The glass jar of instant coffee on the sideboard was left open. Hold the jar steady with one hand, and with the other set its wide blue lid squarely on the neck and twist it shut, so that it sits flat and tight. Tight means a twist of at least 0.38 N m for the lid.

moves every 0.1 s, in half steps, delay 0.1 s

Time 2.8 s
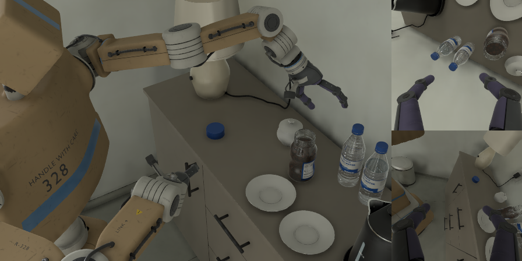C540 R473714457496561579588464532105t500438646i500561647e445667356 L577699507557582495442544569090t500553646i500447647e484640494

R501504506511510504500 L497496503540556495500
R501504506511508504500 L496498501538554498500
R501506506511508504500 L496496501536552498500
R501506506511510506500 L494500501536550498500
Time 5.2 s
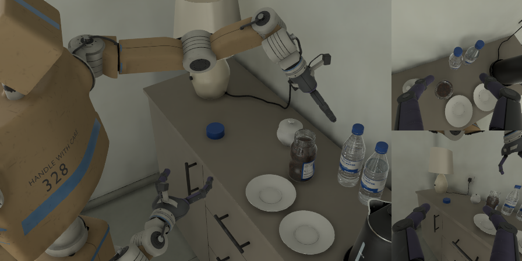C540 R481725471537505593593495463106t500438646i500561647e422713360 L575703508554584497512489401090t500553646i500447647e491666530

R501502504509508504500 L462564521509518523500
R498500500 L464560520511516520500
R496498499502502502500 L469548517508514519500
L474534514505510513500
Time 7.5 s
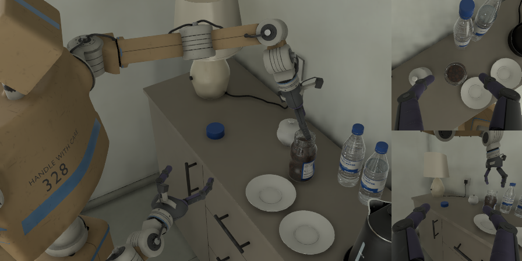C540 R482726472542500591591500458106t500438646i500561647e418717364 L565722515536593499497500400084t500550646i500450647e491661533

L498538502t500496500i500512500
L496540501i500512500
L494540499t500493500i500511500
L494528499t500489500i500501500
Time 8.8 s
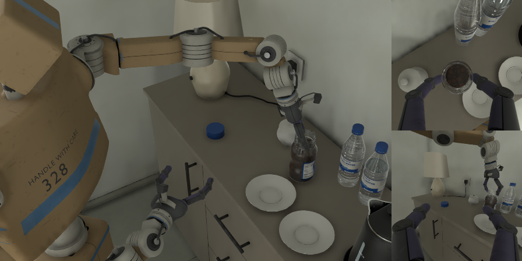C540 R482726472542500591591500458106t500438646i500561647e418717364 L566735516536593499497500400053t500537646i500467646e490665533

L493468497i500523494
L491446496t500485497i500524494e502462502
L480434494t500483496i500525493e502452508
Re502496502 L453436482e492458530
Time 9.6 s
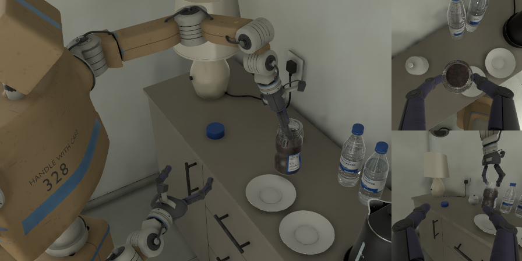C540 R482726472542500591591500458106t500438646i500561647e418717363 L550719509535594499497500400053t500537646i500468646e488654544

L401468458499500506500t500478495i500532489e488446509
R498498498 L398470457499500506500t500477494i500533488e488444501
L403470460499500506500i500534488e490446490
L401468458499500506500t500476494i500536487e488440484
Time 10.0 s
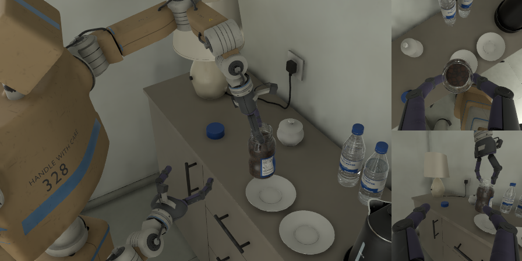C540 R482726472542500591591500458106t500438646i500561647e418717363 L529714501532595499497500400052t500537646i500468646e484644548

L401470458500500508500t500475493i500537486e485432477
L401470458e481428469
L403468458501500506500t500473492i500539484e477426462
L409470461499500506500e473428459
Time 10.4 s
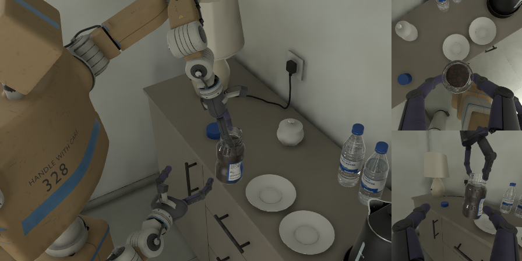C540 R482726472542500591591500458106t500438646i500561647e418717364 L508709493529596499497500400052t500537646i500468646e481630544

L416472463499500506500t500471492i500541483e471436461
L425474467e478454466
L441478472501502504500t500470490i500543481e488474472
L456482479499502504500e491484479
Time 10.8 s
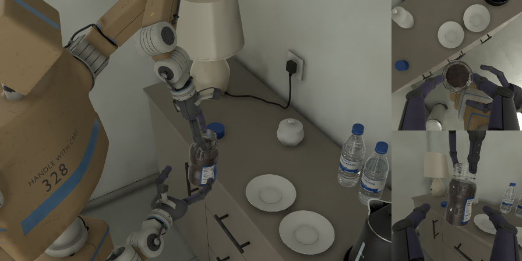C540 R482726472542500591591500458106t500438646i500561647e418717364 L492705487526596499498500400052t500536646i500468646e475616536

L472486484t500468490i500545480e495490487
L483490489e498496490
L492492493500500502500e501500494
Li500546479e502500498
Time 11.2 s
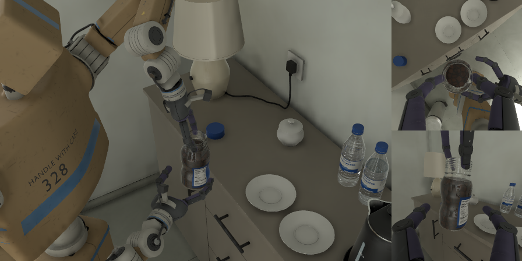C540 R482726472542500591591500458106t500438646i500561647e418717364 L487704484525597499497500400052t500536646i500468646e474614533

hold
L496494499
hold
hold
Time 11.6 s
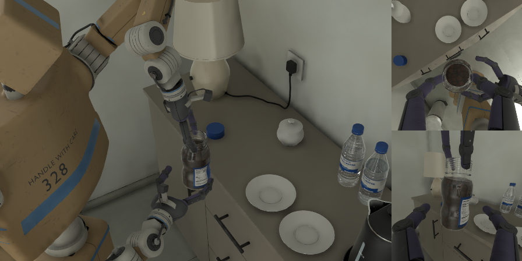C540 R482726472542500591591500458106t500438646i500561647e418717364 L487704484524597500497500400052t500536646i500468646e474614533

hold
hold
hold
hold
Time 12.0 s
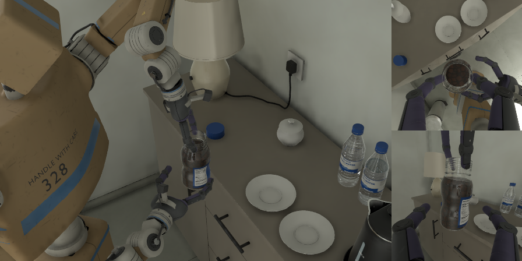C540 R482726472542500591591500458106t500438646i500561647e418717364 L487704484524597499497500400052t500536646i500468646e474614533

hold
hold
hold
hold
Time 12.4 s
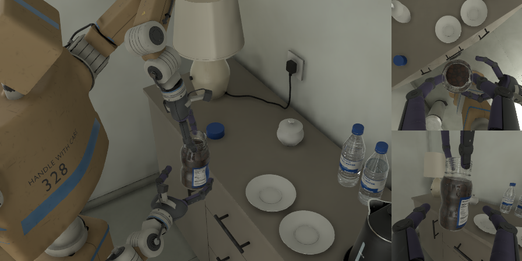C540 R482726472542500591591500458106t500438646i500561647e418717364 L487704484524597499497500400052t500536646i500468646e474614533

hold
R505498515
R513498532
R519498547
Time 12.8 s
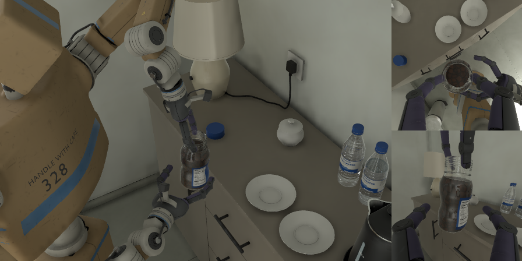C540 R483726474542500591591500458106t500438646i500561647e418717365 L487704484524597499497500400052t500536646i500468646e474614533

R522500553
R523500556
R522500553
R519500547
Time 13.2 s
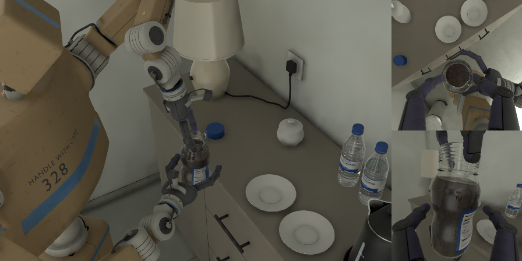C540 R488726486541500591591500459106t500438646i500561647e423717376 L487704484524597499497500400052t500536646i500468646e474614533

R517500539e522486544
R510498526
R505496515
hold
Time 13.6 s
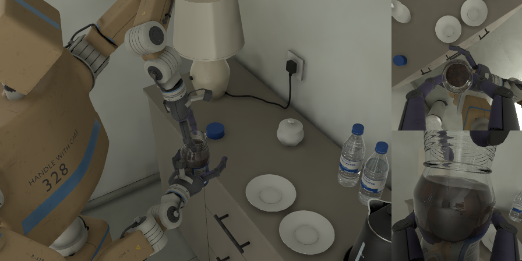C540 R492727493542500591591500458106t500438646i500561647e427714386 L487704484524597499497500400052t500536646i500468646e474614533

R498498500
hold
R498496498
hold
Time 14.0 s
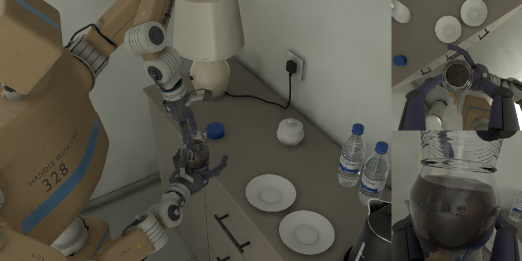C540 R492727494542500591591500458106t500438646i500561647e427714387 L487704484524597499497500400052t500536646i500468646e474614533

Rt500510500i500490500
Rt500527502i500471500
Rt500527502i500464501
Rt500530497i500460493
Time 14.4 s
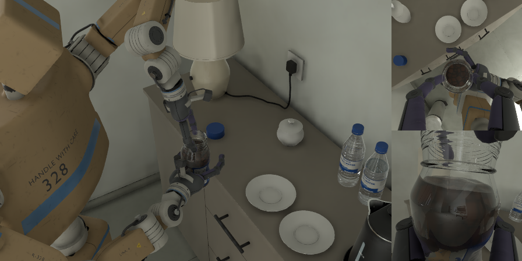C540 R492727494542500591591500458071t500456648i500543647e427714387 L487704484524597499497500400052t500536646i500468646e474614533

Rt500492498i500462488
Rt500504498i500464483
Rt500515501i500482494
Rt500527494i500493501
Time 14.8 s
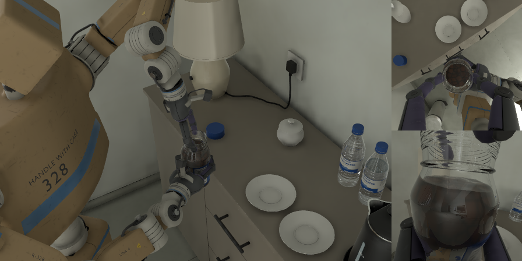C540 R492727494542500591591500458020t500466646i500502637e427714387 L487704484524597499497500400052t500536646i500468646e474614533

Rt500531487i500478481
Rt500531484i500472476
Rt500530483
Rt500528482
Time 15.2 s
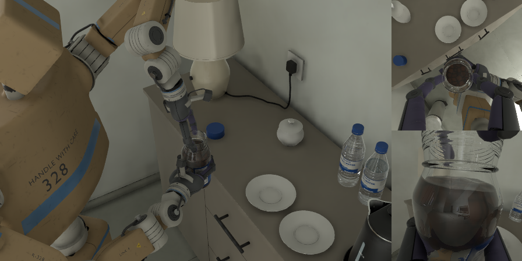C540 R492727494542500591591500458006t500481643i500504635e427714387 L487704484524597499497500400052t500536646i500468646e474614533

Rt500528482
Rt500526484
hold
hold
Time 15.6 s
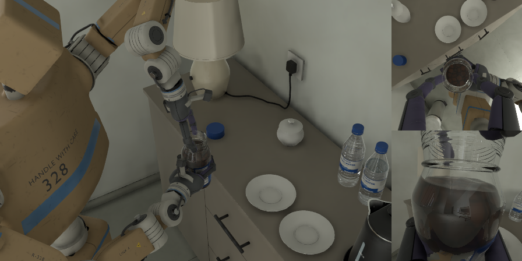C540 R492727494542501591591500458002t500484639i500503634e427714387 L487704484524597499498500400052t500536646i500468646e474614533

hold
hold
hold
hold
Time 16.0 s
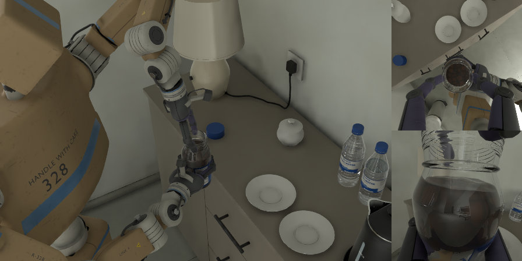C540 R492727494542500591591500458000t500489635i500504635e427714387 L487704484524597499497500400052t500536646i500468646e474614533

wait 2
L498496498t500482496i500527492
Lt500498500i500503500
L496494499t500502500i500498500
L496490499t500503500i500496500
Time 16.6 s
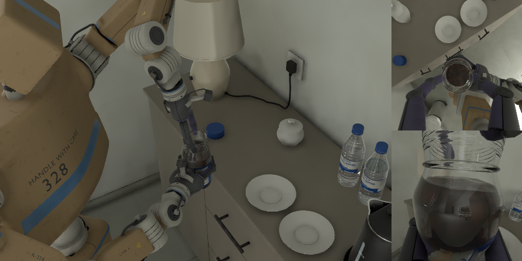C540 R492727494542501591591500458000t500489635i500504635e427714387 L487704484524597499497500400052t500537646i500468647e474614533

L496476499500494500500t500508500i500489500
L496462501500486500500t500521500i500478500
L498454511500478500500t500518500i500482500e471470508
L501454524500470502500t500508499e463466516
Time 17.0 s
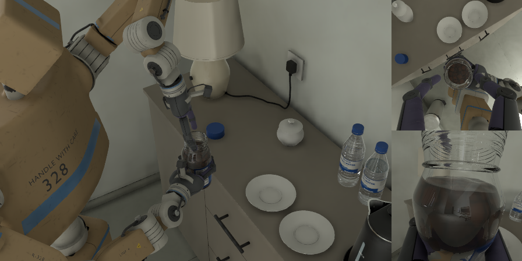C540 R492727494542500591591500458000t500489635i500504635e427714387 L487700484524597500502500400075t500548646i500456647e472612534

L505470542499466504500t500499500e474486530
L506488556497462507500
L508498564497462507500
R496494501 L508500566499462506500
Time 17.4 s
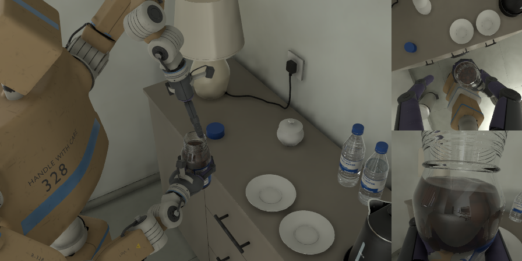C540 R492727494542499591591500458000t500489635i500504635e427714387 L488694493521598504526499404094t500556646i500446647e466608541

R486494503500500498500 L508500564499460506500e491514541
R477496505 L508504564499460506500e484508538
R466496512497500497500 L508520566497462505500e489518541
R460496515 L508540566497462505500
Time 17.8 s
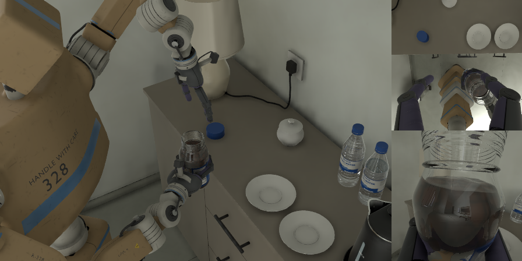C540 R490727495542499591591499458000t500489635i500504635e426715387 L491695507514599507553499415094t500556646i500445647e464611551

R466494514498500498500 L508556564497462503500
R477494507 L507566562497462503500
R486494503 L507572562495460503500
R494496499 L507572562494460501500
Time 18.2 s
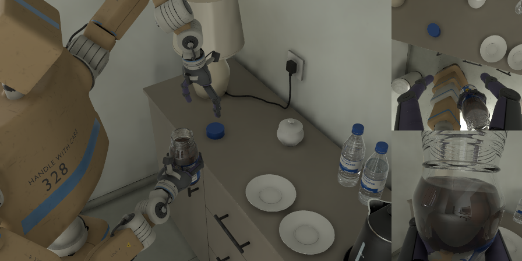C540 R484727498542499591591497458000t500489635i500504635e423718387 L493706522508599507575499434094t500556646i500445647e464621562

L506570564496462501500
L506570564496462501500
L507572562496462501500
L509572561496462501500e487574536
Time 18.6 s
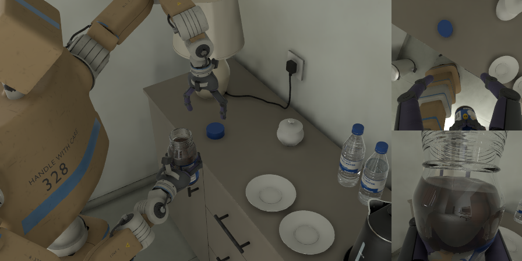C540 R483727498542499591591497458000t500489635i500504635e423718387 L495723536503600504591499458094t500556646i500445647e463636573

L510572563494462501500e481576535
L508570564494460501500e480572529
L507558558498460500500e484554520
L505546552500460498500
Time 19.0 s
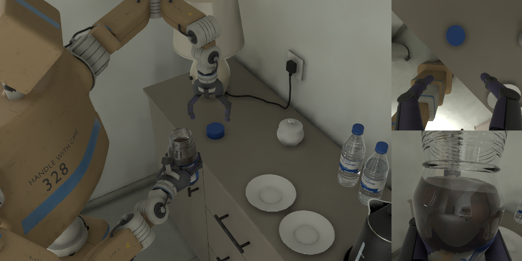C540 R483727498542499591591497458000t500489635i500504635e423718387 L498739549500600500599500485094t500556646i500445647e459651580

L506538544500460498500
L505532542500460498500
L506532544502460498500e495520505
L506530544502462498500e497518503
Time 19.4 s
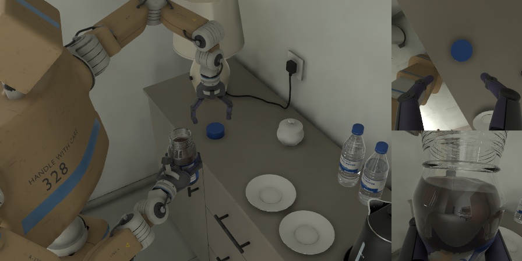C540 R483727498542499591591497458000t500489635i500504635e423718387 L499748559499600499599501515094t500556646i500445647e457656582

L504526536500466498500e500516500
L502520528500474498500e500512500
L500514518502482500500
L500504510502490500500
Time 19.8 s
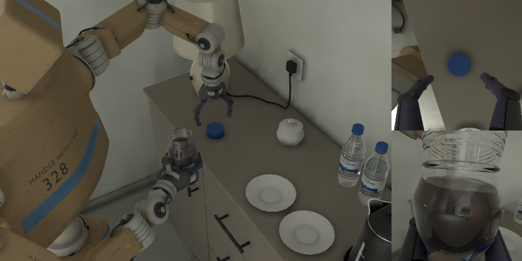C540 R483727498542499591591497458000t500489635i500504635e423718387 L501755568500600499592501539094t500556646i500445647e455660583

L498498502
L496496499500498498500
hold
L498496498
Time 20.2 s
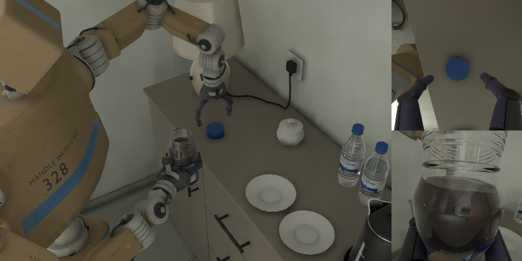C540 R483727498542499591591497458000t500489635i500504635e423718387 L501756569500600500590500544094t500556646i500445647e455660583

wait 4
L498496498
R498494498 L500496498
hold
R498494498
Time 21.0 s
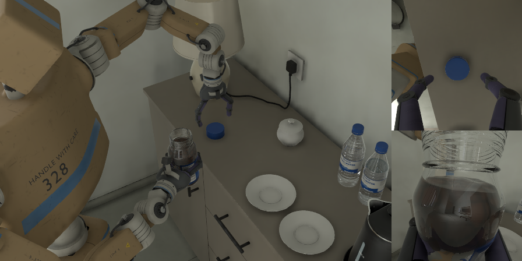C540 R483727498542499591591497458000t500489635i500504635e423718387 L501756569500600500590500544094t500556646i500445647e455660583

L498496498
hold
L498498498t500493500i500505500
L498506498t500487500i500511500
L498516498i500511500
L498528500t500493500i500511500
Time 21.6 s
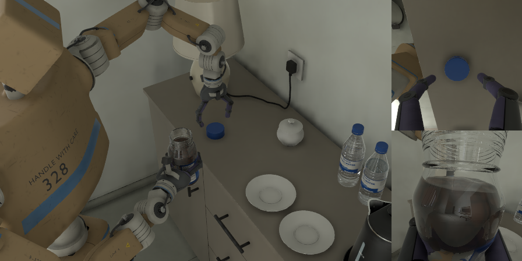C540 R483727498542499591591497458000t500489635i500504635e423718387 L501758569500600500590500544078t500547646i500452647e456660583

L498534500t500497500i500511500
L498538498t500497500i500512500
L498534498t500495500i500505500
L498524498t500493500i500501500
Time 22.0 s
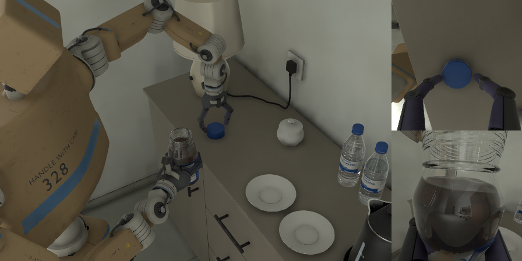C540 R483727498542499591591497458000t500489635i500504635e423718387 L502766569500600500590500544061t500542646i500464647e459662581

L498516498t500494499i500510498
Lt500495499i500514497
Lt500494499i500517497
Lt500492499i500517497
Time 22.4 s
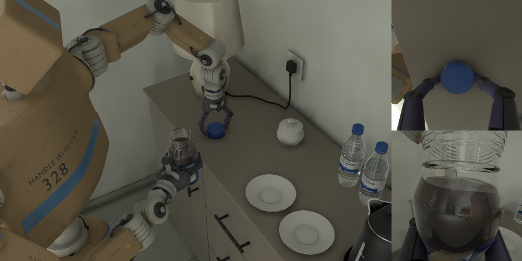C540 R483727498542499591591497458000t500489635i500504635e423718387 L502769569500600500590500544060t500540646i500464646e460663580

L498498500t500490499
Lt500488499i500518497
hold
L496494499t500487498i500520496
L496480499500496500500t500486498i500522495
L497460497500492500500
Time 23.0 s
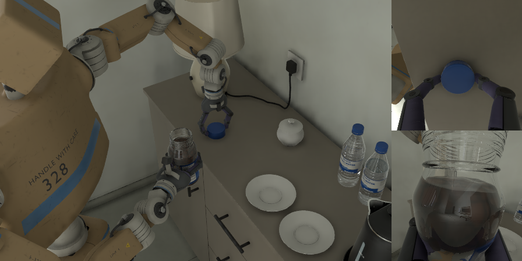C540 R483727498542499591591497458000t500489635i500504635e423718387 L501768570500600500590500544059t500540646i500465646e460663580

R496494499 L495444489500484500500t500484497i500524494
L493438477500474500500t500483497i500526494
L493444469500466500500
L491452461500462502500t500481497i500528493
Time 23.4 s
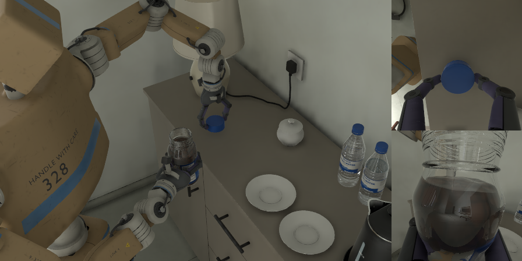C540 R483727498542499591591497458000t500489635i500504635e423718387 L501757567501600500582499557058t500540646i500465646e456661582

L491456459500462502500i500529492
L489458459500462502500t500480496i500531491
L489456459500462500500t500479496i500532491
L489456459498462500500t500478495i500533490
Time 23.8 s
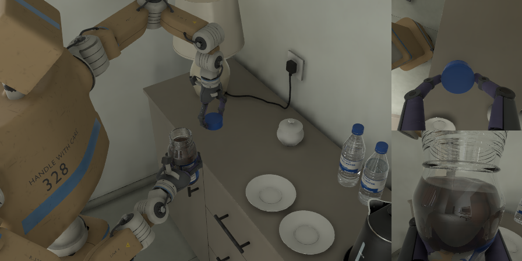C540 R483727498542499591591497458000t500489635i500504635e423718387 L499749558501600500563499578058t500540646i500465646e456659583

L489452459498462502500t500477495i500534489
L490446453499462504500t500476495i500535489
L491440449499462506500t500475494i500536488e526464480
L488434447499462506500t500474494i500537487e527448476
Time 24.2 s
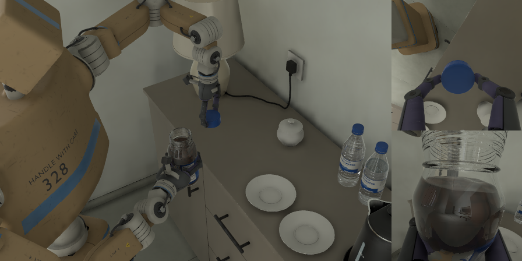C540 R483727498542499591591497458000t500489635i500504635e423718387 L498739549500600500539501592058t500540646i500465646e458657581

L489428449500462508500t500473493i500538486e527438472
L487430450500462508500i500540485e522438471
R498496498498500498500 L487432450500462508500t500472493i500541485e520444469
L488430447499460506500t500471493i500542484e514444470
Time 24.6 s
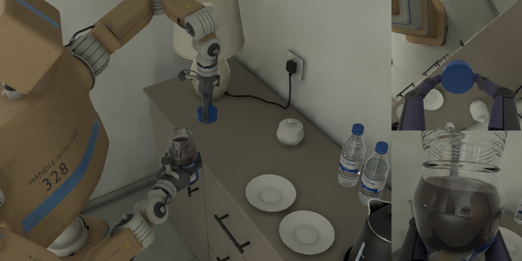C540 R483727498542499591591497458000t500489635i500504635e423718387 L495725539495600499512501599057t500539646i500465646e463645576

L488430447497462507500t500470492i500543483e512446469
L488430447498462509500e509446467
L488430447498462509500t500468491i500545481e505444466
L488430447497462507500e498440464
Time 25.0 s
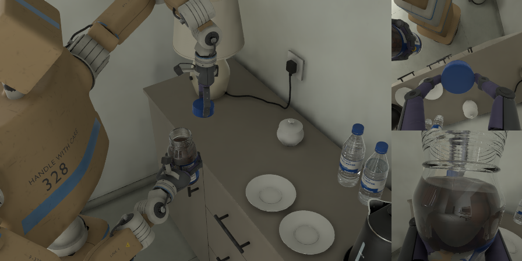C540 R483727498542498591591496458000t500489635i500504635e423718387 L493710528491600497483502599057t500539646i500465646e465633570

L488432447499462506500i500546480e496442464
L488434447499462506500e498454464
L488442443497462507500e503468469
L487454439495462507500e503472469
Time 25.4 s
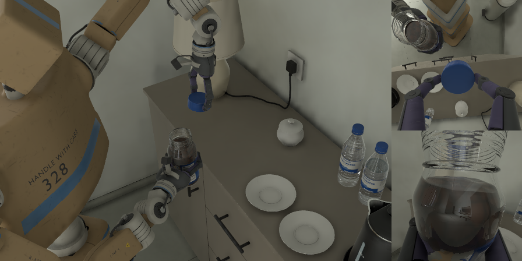C540 R483727498542499591591496458000t500489635i500504635e423718387 L491697517488599494456501590057t500539646i500465646e464621563

L485472434495462507500e504476471
L485484430495462507500e509486474
L484492438495470505500
L487496450495476503500
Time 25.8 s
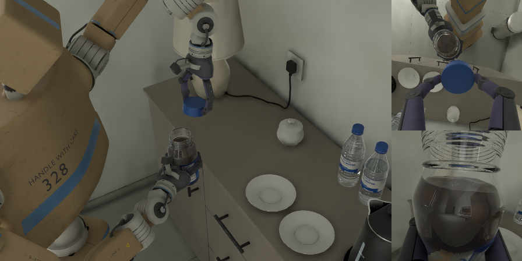C540 R483727498542499591591496458000t500489635i500504635e423718387 L489692505486598489436500576057t500539646i500465646e464616556

L490498465496482501500
L493498479498490500500
L495498489498496500500
hold
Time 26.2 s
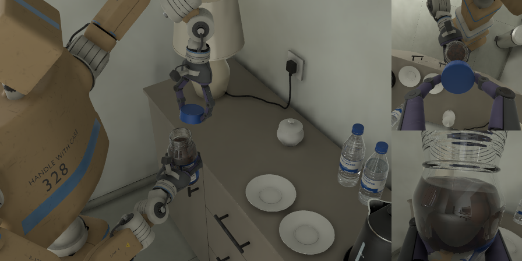C540 R483727498542499591591496458000t500489635i500504635e423718387 L487692497486598485426500567057t500539646i500465646e466616554

hold
hold
hold
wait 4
L488500490
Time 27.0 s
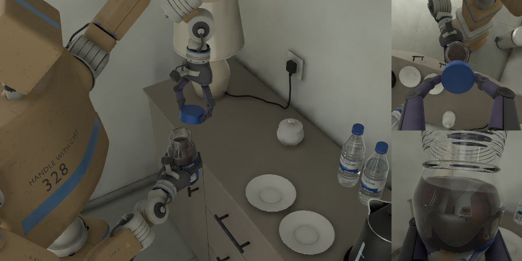C540 R483727498542499591591496458000t500489635i500504635e423718387 L487692497486598484425500567057t500539646i500465646e467617554

L479504480
L473508471
L471510470
L474510473
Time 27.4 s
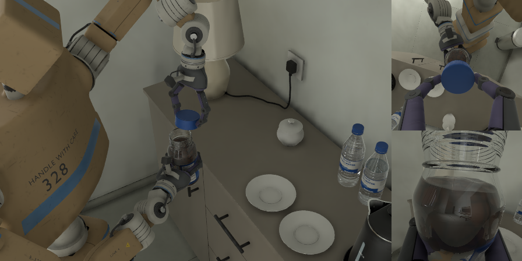C540 R483727498542499591591496458000t500489635i500504635e423718387 L483693493486598485425500567057t500539646i500465646e468617553

L479510478
L485508487
L490508492
L492504492
